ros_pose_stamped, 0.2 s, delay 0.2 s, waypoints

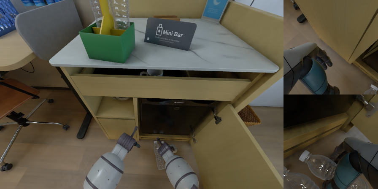R 552 -214 32, -6 16 -98, 36 -92 -17, 52, tips 21 18 153, 29 90 155, 6 89 155. L 543 77 234, 0 -50 -86, -35 -81 47, 66, tips 21 -15 153, 30 -101 154, 6 -102 155. Base. Head 3 49. Camera 295 4 1100, 66 3 -75, 5 -100 0
right_pose: {position: {x: 0.5522, y: -0.2141, z: 0.0324}, orientation: {x: -0.979, y: -0.187, z: 0.016, w: 0.085}}
right_gripper: {position: 0.0520}
right_thumb: {thumb_x: 0.0211, thumb_y: 0.0175, thumb_z: 0.1534}
right_index: {index_x: 0.0293, index_y: 0.0905, index_z: 0.1550}
right_middle: {middle_x: 0.0061, middle_y: 0.0893, middle_z: 0.1548}
left_pose: {position: {x: 0.5432, y: 0.0771, z: 0.2339}, orientation: {x: 0.951, y: -0.170, z: 0.046, w: 0.256}}
left_gripper: {position: 0.0661}
left_thumb: {thumb_x: 0.0214, thumb_y: -0.0148, thumb_z: 0.1531}
left_index: {index_x: 0.0297, index_y: -0.1009, index_z: 0.1544}
left_middle: {middle_x: 0.0061, middle_y: -0.1017, middle_z: 0.1549}
base: {forward: 0.0000, left: 0.0000, turn_left: 0.000}
head: {pan: 0.052, tilt: 0.849}

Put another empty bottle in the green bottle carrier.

right_pose: {position: {x: 0.5518, y: -0.2142, z: 0.0322}, orientation: {x: -0.979, y: -0.187, z: 0.016, w: 0.085}}
right_gripper: {position: 0.0328}
right_thumb: {thumb_x: 0.0222, thumb_y: 0.0386, thumb_z: 0.1506}
right_index: {index_x: 0.0293, index_y: 0.0801, index_z: 0.1529}
right_middle: {middle_x: 0.0061, middle_y: 0.0851, middle_z: 0.1537}
left_pose: {position: {x: 0.5429, y: 0.0770, z: 0.2332}, orientation: {x: 0.950, y: -0.170, z: 0.047, w: 0.256}}
left_gripper: {position: 0.0671}
left_thumb: {thumb_x: 0.0216, thumb_y: -0.0154, thumb_z: 0.1535}
base: {forward: -0.0001, left: 0.0000, turn_left: 0.000}
